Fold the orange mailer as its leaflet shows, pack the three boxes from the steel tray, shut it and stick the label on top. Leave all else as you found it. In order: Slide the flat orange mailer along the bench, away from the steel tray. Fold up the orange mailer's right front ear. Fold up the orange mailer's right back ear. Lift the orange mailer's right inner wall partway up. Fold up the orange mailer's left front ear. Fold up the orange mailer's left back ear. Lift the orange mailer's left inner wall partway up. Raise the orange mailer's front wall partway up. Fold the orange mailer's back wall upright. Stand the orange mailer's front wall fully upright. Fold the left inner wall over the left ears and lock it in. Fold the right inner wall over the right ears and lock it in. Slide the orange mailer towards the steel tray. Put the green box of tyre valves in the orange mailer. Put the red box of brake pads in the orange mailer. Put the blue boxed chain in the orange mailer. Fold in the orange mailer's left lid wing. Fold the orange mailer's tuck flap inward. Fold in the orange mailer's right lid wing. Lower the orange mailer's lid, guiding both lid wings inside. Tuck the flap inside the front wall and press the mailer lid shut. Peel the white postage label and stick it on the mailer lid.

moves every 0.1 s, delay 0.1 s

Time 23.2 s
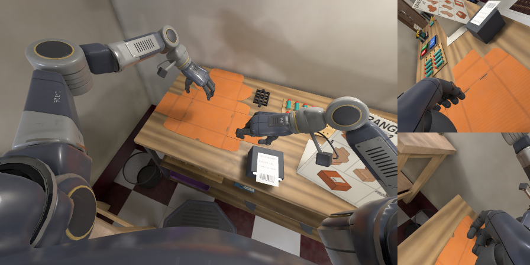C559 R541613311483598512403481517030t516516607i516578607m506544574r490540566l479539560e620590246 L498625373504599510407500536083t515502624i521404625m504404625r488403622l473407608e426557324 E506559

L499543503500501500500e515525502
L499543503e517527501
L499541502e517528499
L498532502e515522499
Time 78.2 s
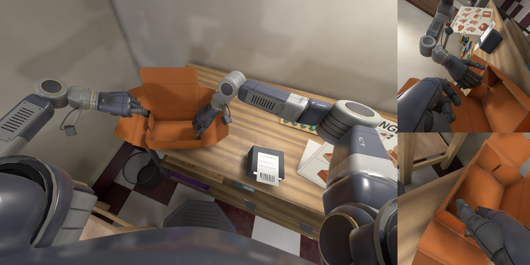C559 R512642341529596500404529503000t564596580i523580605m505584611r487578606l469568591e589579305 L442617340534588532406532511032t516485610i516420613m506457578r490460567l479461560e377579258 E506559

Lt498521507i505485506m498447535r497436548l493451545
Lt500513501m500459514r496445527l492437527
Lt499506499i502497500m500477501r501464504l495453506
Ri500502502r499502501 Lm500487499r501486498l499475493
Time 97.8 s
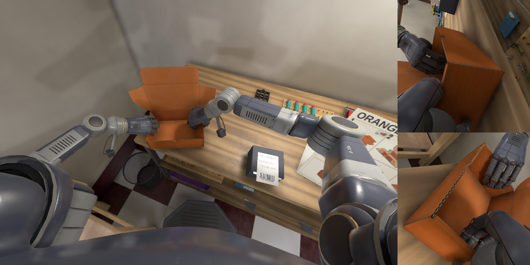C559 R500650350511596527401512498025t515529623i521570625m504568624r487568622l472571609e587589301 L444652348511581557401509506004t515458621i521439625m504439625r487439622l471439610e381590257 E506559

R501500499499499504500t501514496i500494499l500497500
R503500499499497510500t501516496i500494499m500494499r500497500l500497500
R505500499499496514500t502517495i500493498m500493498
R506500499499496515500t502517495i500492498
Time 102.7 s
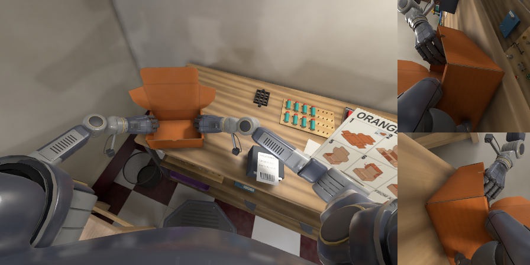C559 R503652351475575560403482482005t516540621i520560623m504560624r488561621l473564609e596612273 L444653349511581557401509506004t515458621i521440625m504439625r487439622l471439609e381590258 E506559

R501501501500500500500
hold
Rt501514495i500493498m500495499l499499500
hold
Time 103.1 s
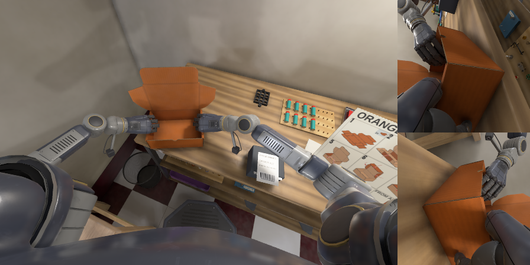C559 R503652351476578559403483484005t516541621i520561624m504561624r487562621l473564609e596611274 L444652348511581557401509506004t515458621i521440625m504439625r487439621l472439609e381590257 E506559

R500499499500500500500
hold
Rt502515494i500492498m501494498l500498500
R500500499
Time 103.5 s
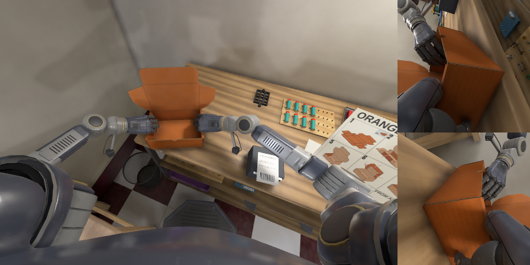C559 R503652351477578559403483484005t516541622i521560624m504561625r487562621l473564609e596611274 L444652348511581557401509506004t515458621i521439625m504439625r487439621l472439609e381590257 E506559

hold
Rt501509497i500496499m500497499r500499500l500499500
Rt500501500i500500499m499500500r500499500l500500499
Rt500499500i500502500m499502500r500501500l500502500
Rt500498500i500503500m500503500r500503500l500503500
Rt500497500i500504500m500504500r500505500l500504500
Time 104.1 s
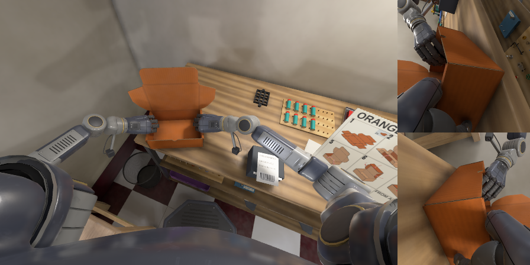C559 R503652351476577559403483483008t516539622i521562624m504562625r487563621l473565609e596611274 L443652348511581557401509506004t515458621i521439625m504439625r487439621l472439609e381590257 E506559

Rt500491501i500507500m500507500r500507500l499508500
Rt499487501i500509500l499506500
Rt499489502i500509501
Ri500504501m500502500
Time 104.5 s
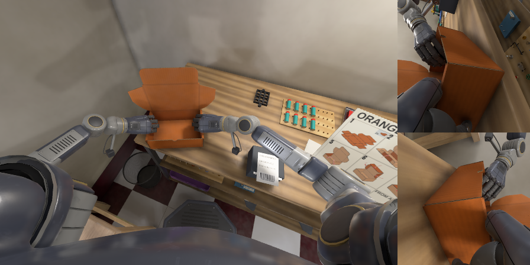C559 R503652351476577559403482483025t516529623i521570624m504569625r487569621l472572609e595611274 L443652348511581557401509506004t515458621i521439625m504439625r487439621l472439609e381590257 E506559

Rt500497501i500499501
Ri500497500
Rt500499500
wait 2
R501495497494501498500
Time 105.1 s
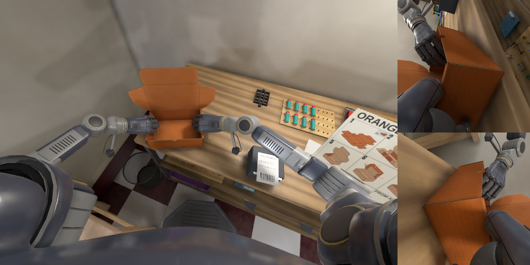C559 R503652351476577559403482483031t515524624i521570625m504570625r487570621l472573609e595611274 L443652348511581557401509506004t515458621i521439625m504439625r487439621l472439609e381590257 E506559

R501489495487501496500
R500480496484502495500
R500474497484502495500 Lt503484493r500501500
R501472497484502495500
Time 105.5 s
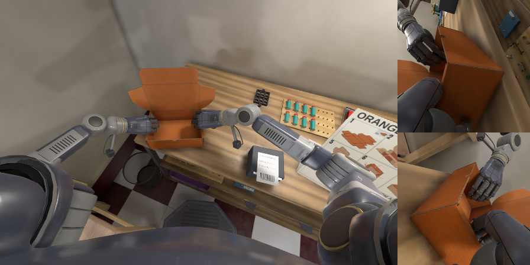C559 R503646348482588544402486489031t515524624i521570625m504570625r487570621l472573609e597605281 L443652348511581557401509506004t515458621i521439625m504439625r487439621l472439609e381590257 E506559

R505472497484503495500e501472525
R515472496485505497500e508475514 L502502499500498500500
R527473496487508498500 L504501499500496500500
R537475495488510498500 L512501503500498500500
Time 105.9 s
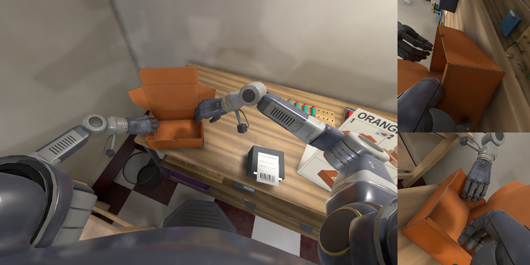C559 R508634346490597523401490498031t515524624i521570625m504570625r487570621l472573609e599593290 L444652348510581557401509504004t515458621i521440625m504439625r487439622l472439609e381590256 E506559

R542478495489511498500 L520501508500501500500
R544482498491513499500e521487484 L524501511500503500500
R543487499493514499500e521488481 L525501511500503500500
R542492500495515499500e518492479 L525501510500503500500
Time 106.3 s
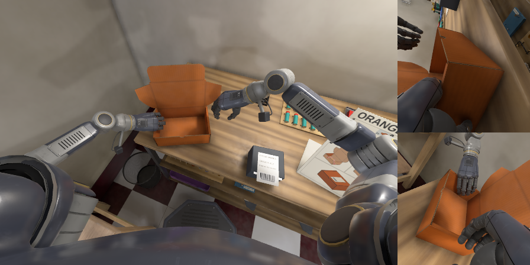C559 R527625345495599510402493517031t515524624i521570625m504570625r487570621l472573609e607587285 L451652352511581557401509506004t515458621i521439625m504439625r487439622l472439609e381590263 E506559

R542495502496516498500 L524501510500503500500
R541496503496516498500 L524501510500503500500e508500527
R540497504496516499500t500495500i500504500m500505500r500505500l500505500 L525501511500503500500e509500527
R538497505497517499500t500486500i500513500m500513500r500513500l500513500 L525501511500503500500e510501525
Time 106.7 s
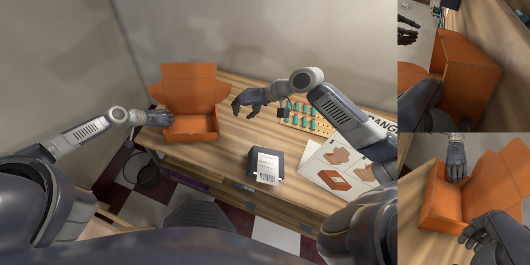C559 R545623346498600504409497541031t515524624i521570625m504570625r487570621l472573609e615585275 L462652357513582556401509510004t515458621i521439625m504439625r487439622l472439609e384589274 E506559

R536498506497517499500t500479500i500521500m500519500r500519501l500519499 L524501510500503500500e512502524
R533499507498516499500t500480500i500519500m500519500r500517501l500517497 L524501510500503500500e513503523
R531499508499517499500i500512500r500513500 L522501510500503500500t502488495i500507498m500503499l500501500e513503521
R528499509500517500500 L514501505t501496498i500502499m500501499l500501500e509503513
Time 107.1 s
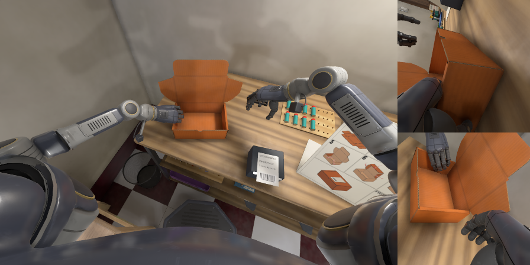C559 R560622349500600500422500563073t515503624i521591625m504590625r487590622l472592608e618583268 L472652362516582556401509515004t515458621i521439625m504439625r487439622l472439609e388589284 E506559

R526499510501517500500 L506501501t500501500i500499500m500499500r500499500l500499500e504502505
R526500510501517500500 Lt500502500i500498500m500498500r500497500l500497500e501501501
R525500510500516500500 Lt500503500i500497500m500496500r500496500
R525500510500516499500 Lt500504500i500496500m500495500r500495500l500495500
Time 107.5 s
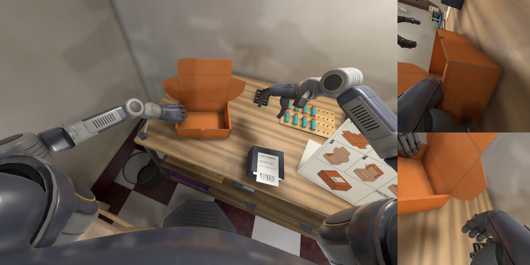C559 R572622353499600500441499581079t515499624i521594625m504594625r487594622l473591608e620582263 L474652363516582555402509515008t515461621i521437625m504438625r487438622l472438609e390589287 E506559

R525500510500517499500 L500498499t500512502i500493500m500493500r500492500l500491500
R525500510500517500500e502495499 L499486498494500500500t500512502i500495500l500491500
R524499509500516500500e502495500 L498472497487500501500t500511502
R515499505501510500500e501497500 L498466497483501502500e500463523
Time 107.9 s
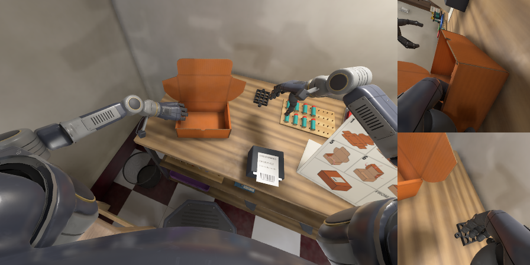C559 R583622358500600500464500593079t515499624i521594625m504594625r487594622l473591608e621581262 L474648362516585550402510515026t515472623i521431625m504431625r487430622l472429609e389587288 E506559

R504499502501503500500e500499501 L498467497483500502500t500503501e502467520
L494467496484499500500i500500501e501474512
L488469494486498497500e498483503
R499499498 L479471493488496493500
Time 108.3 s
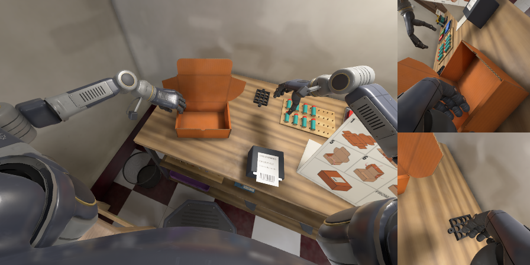C559 R586622359500600500469500595079t515499624i521594625m504594625r487594622l473591608e621580262 L472634359515595527401512512031t515476624i521430625m504430625r487429622l472427609e389573296 E506559

L471473491490494490500t500497500i500504500m500504500r500505500l501505500
L465476491492492488500t500489500i500512499m500512500r500513500l501512500
L461480492493490489500t500489500l500512500e484506468
L458485492495489490500t500490500i500506500m500505500r500506500l500505500e485505465
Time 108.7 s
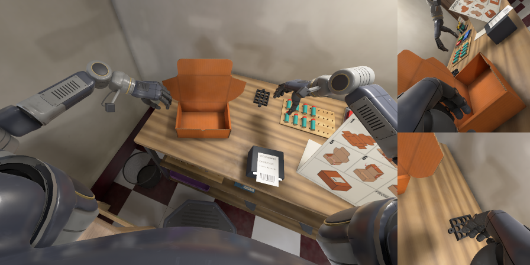C559 R586622359500600501469499595079t515499624i521594625m504594625r487594622l473591608e622580262 L459623356528595516404528499018t515470624i521437625m504437625r487437622l473435609e383573286 E506559

L457489493496488490500t500497500i500503500m500503500r501503500l500503500e488508464
L456490493497487490500t500501500i500499500m500501500l500502500e491509465
L455491493497487490500t501495498i500504499m500504499e493508467
L455491493496487490500t500499500i500501500m500501500e496509471
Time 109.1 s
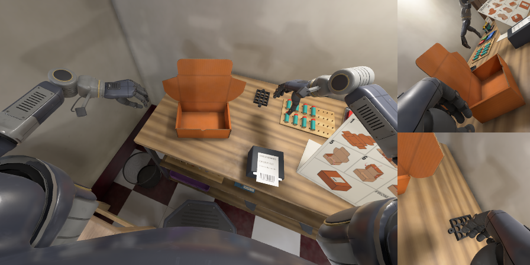C559 R586622359500600500469499595079t515499624i521594625m504594625r487594622l473591608e622580262 L440618353539591517412542480009t515465624i521442625m504442625r488442622l473440609e378576270 E506559

L458492493497488491500t501493498i500504499m500501499e499512474
L475495495498493494500t501487496i499506498m500503499e501510485
Lt500501501i500500501m500500501
L501499500t500499500i499500500m500501500
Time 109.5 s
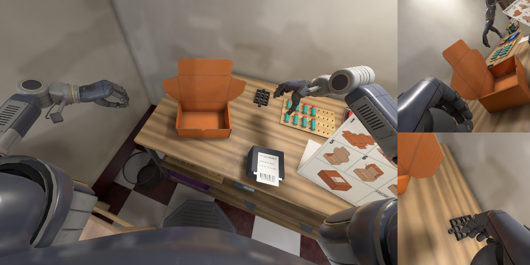C559 R586622359500600501469499595079t515499624i521594625m504594625r487594622l473591608e622580262 L427615351547586520421551466000t516457622i521446624m504445624r488442622l472441609e377580259 E506559

L501500500500500501500t499507502i500498501m500498501
hold
hold
R500499498 L500499498
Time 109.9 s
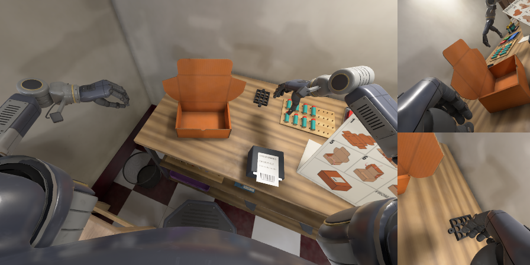C559 R586622359500600500469500595079t515499624i521594625m504594625r487594622l473591608e622580262 L427615351546586519421550466004t515462624i521444625m504443625r488442622l473441609e377580259 E506559

L500499497
R500499499 L500499498
hold
R500499499
hold
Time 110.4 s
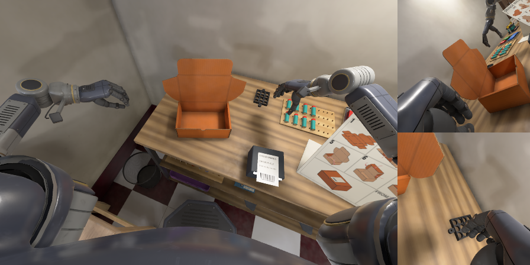C559 R586622359500600500469500595079t515499624i521594625m504594625r487594622l473591608e622580262 L427615351546587519420550466005t515463624i521443625m504443625r488442622l472441609e377580259 E506559

Re502492501
Re506477501
Re508464502
Re506461504
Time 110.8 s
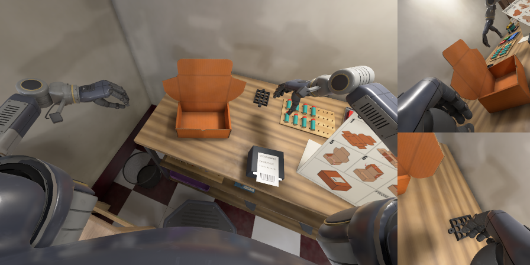C559 R586622359500600500469500595079t515499624i521594625m504594625r487594622l473591608e623575262 L427615351546587519420550466005t515463624i521443625m504443625r488442622l473441609e377580259 E506559

Re503463505
Re501464506
Re498464507
Re496468508
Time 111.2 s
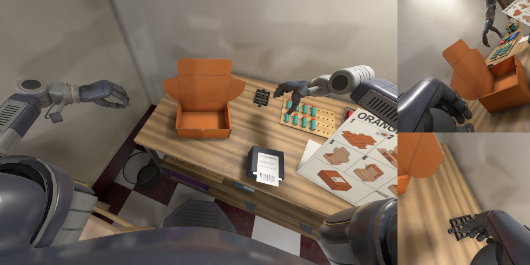C559 R586622359500600500469500595079t515499624i521594625m504594625r487594622l473591608e625559263 L427615351546587519420550466005t515463624i521443625m504443625r488442622l473441609e377580259 E506559

Re497479504
hold
hold
hold
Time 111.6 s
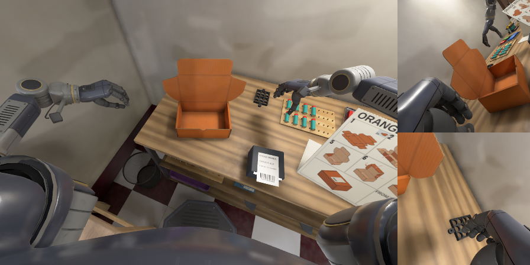C559 R586622359500600501469499595079t515499624i521594625m504594625r487594622l473591608e624549265 L427615351546587519421550466005t515463624i521443625m504443625r488442622l472441609e377580259 E506559

B498497503
B495491509
R501499498 B490481518
B485471527
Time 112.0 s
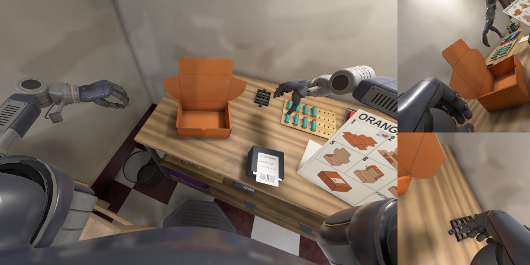C559 R586622359500600500469500595079t515499624i521594625m504594625r487594622l473591608e624549264 L427615350547586519421550466005t515463624i521443625m504443625r488442622l472441609e377580259 E506559

B481463536
B478456542
B475450548
L500500500 B472445552
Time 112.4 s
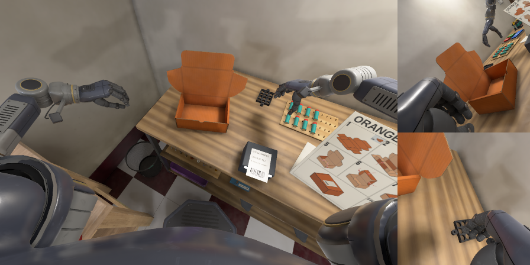C559 R586622359500600501469499595079t515499624i521594625m504594625r487594622l473591608e622549264 L427615350546587519420550466005t515463624i521443625m504443625r488442622l472441609e375580263 E506559

B471442555
B471441556
B472441557
B473443555
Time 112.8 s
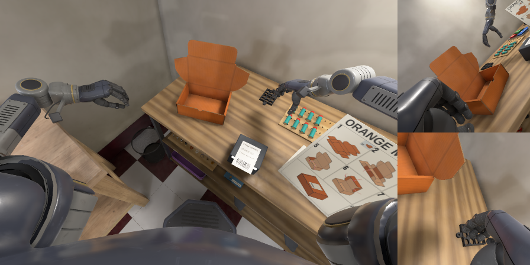C559 R586622359500600501469499595079t515499624i521594625m504594625r487594622l473591608e622549265 L427615351546586520421550466005t515463624i521443625m504443625r488442622l472441609e375580264 E506559

B474446551
B476452546
B478458541
B482466534
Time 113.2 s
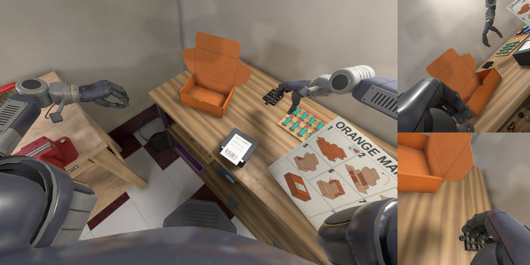C559 R586622360500600500469499595079t515499624i521594625m504594625r487594622l473591608e621549265 L426615351546587520420550466005t515463624i521443625m504443625r488442622l473441609e375580263 E506559

B486474525
B491483516
B496492508
hold
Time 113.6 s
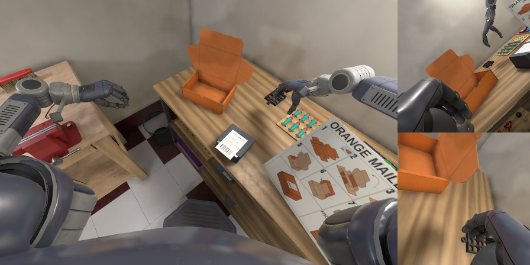C559 R585622360500600501469499595079t515499624i521594625m504594625r487594622l473591608e622549266 L426614351546587520420550466005t515463624i521443625m504443625r488442622l473441609e376580260 E506559

hold
hold
hold
hold
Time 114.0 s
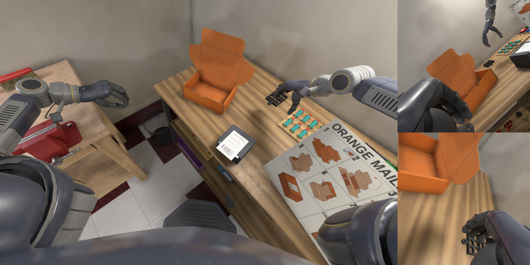C559 R586622359500600500469500595079t515499624i521594625m504594625r487594622l473591608e624549265 L427615351546586519421550466005t515463624i521443625m504443625r488442622l472441609e377580258 E506559

hold
hold
hold
hold
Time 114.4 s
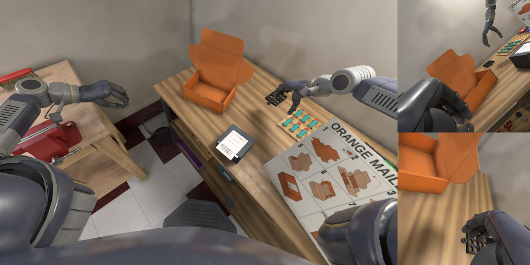C559 R586622359500600500469499595079t515499624i521594625m504594625r487594622l473591608e624549265 L426615351546587519420550466005t515463624i521443625m504443625r488442622l473441609e377580259 E506559

hold
E486496
E459488
E426480
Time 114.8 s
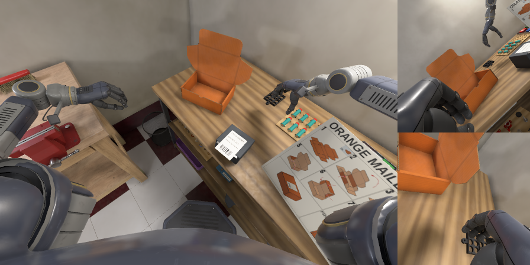C559 R582622362500600500466500594079t515499624i521594625m504594625r487594622l473591608e623549269 L423615348546587521422550464005t515463624i521443625m504443625r488442622l473441609e376580255 E504559

E404474
E400472
E417477
E448486
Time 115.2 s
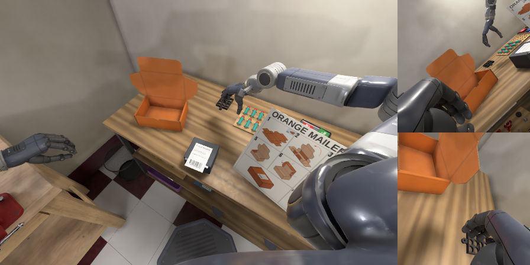C552 R528624382500600500433500574079t515499624i521594625m504594625r487594622l473591608e601551311 L386617309534587537441550436005t515463624i521443625m504443625r488442622l473441609e378582205 E482552

hold
hold
hold
hold
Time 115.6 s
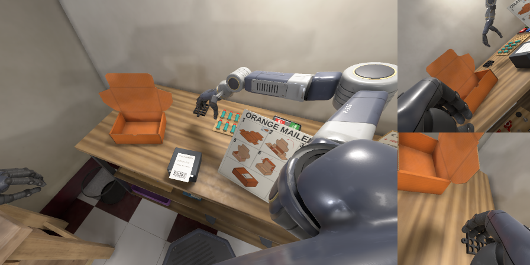C550 R508624384500600500424500565079t515499624i521594625m504594625r487594622l473591608e590551324 L377617294529587541450550429005t515463624i521443625m504443625r488442622l472441609e383582189 E474551

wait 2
R518499507500507500500t500502500m500499500r500499500l499503499
R536499516500515500500t500501500i500499500
R543498519500518500500t500501500e510491489
R542498518500518500500e507490491
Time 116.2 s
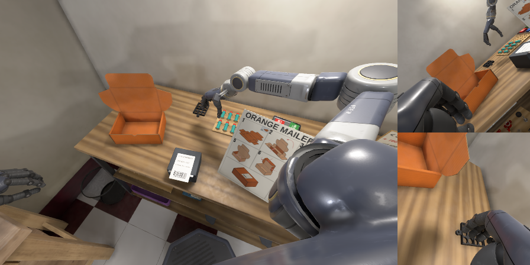C550 R516624388500600500431500573078t515501624i521594625m504593625r487594622l473593608e593551321 L377617294529587541450550429005t515463624i521443625m504443625r488442622l472441609e383582189 E474550

R541498518500517500500e506492492
R540499519500517500500e505493493
R541499519500518500500
R541499518500518500500
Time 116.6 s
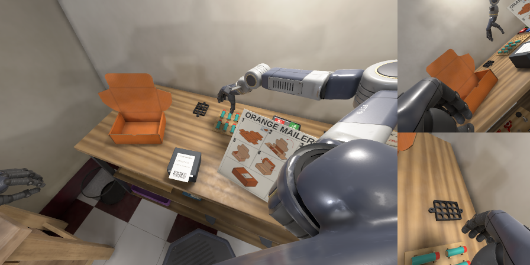C550 R534624396500600500453500588077t515501624i521593625m504593625r487594622l472594607e595547317 L377617294529587541450550429005t515463624i521443625m504443625r488442622l472441609e382582189 E474550

R541499517500517499500
R542499515500517499500e500496499
R543500511500517500500e501494497
R544501506501517500500
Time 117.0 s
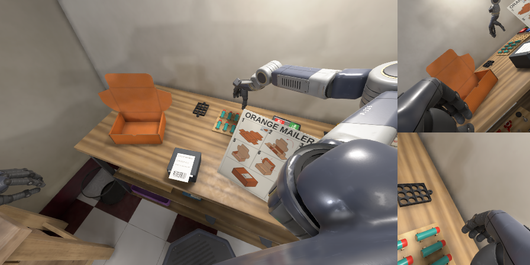C550 R552624404500600499478500598077t515501624i521593625m504593625r487594622l472594607e597546315 L377617294529587541450550429005t515463624i521443625m504443625r488442622l472441609e382582189 E474550

R545503500501517499500
R546504496500516500500
R548506491500516500500e508496488
R549508487500516500500e508494487
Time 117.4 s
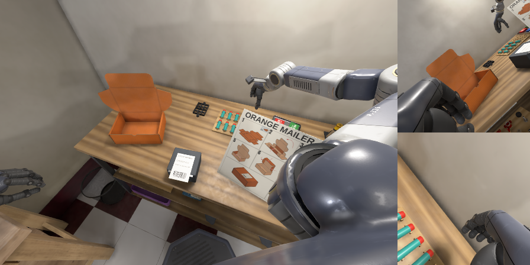C550 R572625405500600500504500600077t515501624i521593625m504593625r487594622l472594607e600544311 L377617294529587541450550429005t515463624i521443625m504443625r488442622l472441609e382582189 E474550

R549507485500516500500
R549508484500516499500
R549508484500517499500
R549507485500517500500e506502490
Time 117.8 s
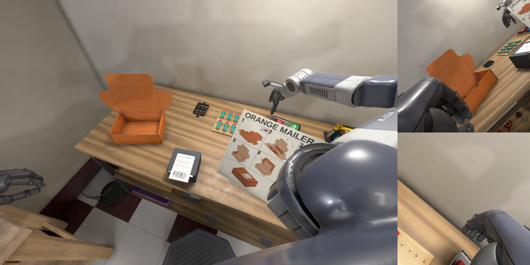C550 R593629400500600500528500596077t515501624i521593625m504593625r487594622l472594607e604543305 L377617294529587541450550429005t515463624i521443625m504443625r488442622l472441609e382583189 E474550

R549507485500516500500e505502492
R548508485500516500500e505505493
R545512486500515500500e505510495
R538518488500513500500
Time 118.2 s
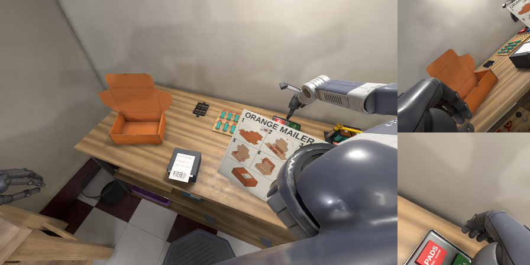C550 R615632393500600500552500586077t515501624i521593625m504593625r487594622l472594607e606545301 L377617294529587541450550429005t515463624i521443625m504443625r488442622l472441609e382582189 E474550

R524530493500508499500e504527500
R510538497
R502527499
R499508499
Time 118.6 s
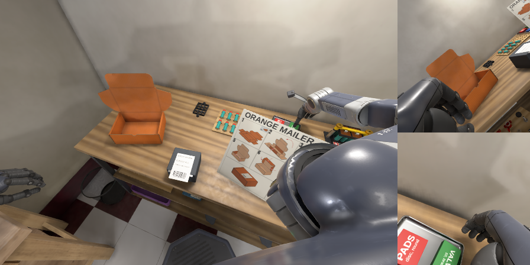C550 R626645390500600500562500578077t515501624i521593625m504593625r487594622l472594607e608555301 L377617294529587541450550429005t515463624i521443625m504443625r488442622l472441609e382582190 E474550

hold
hold
R500499499
hold
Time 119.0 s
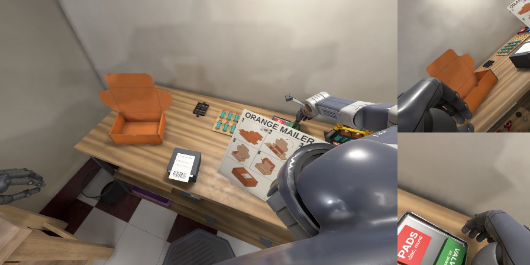C550 R626647390500600500562500578077t515501624i521593625m504593625r487594622l472594607e608557301 L377617294529587541450550429005t515463624i521443625m504443625r488442622l472441609e382582189 E474550

R498503500
R494508500
R493513499e501514501
R496516499e501521498
